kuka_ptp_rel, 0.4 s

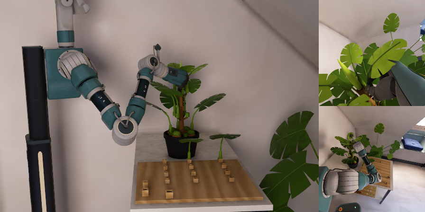R joints 27 34 -8 133 30 -85 89, 544 -141 356, 49 65 -58, 80 -60 1, 0, tips 16 37 124, 16 60 125, 7 45 63, -10 43 56, -22 42 51. Torso joints 738. Base. Camera -196 -1810 594, 35 92 -19, 93 -36 -2

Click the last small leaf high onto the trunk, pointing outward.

PTP_REL {A1 -2.06, A2 0.18, A3 0.51, A4 -0.44, A5 0.46, A6 2.40, A7 -1.19}
GRIP(0.0)
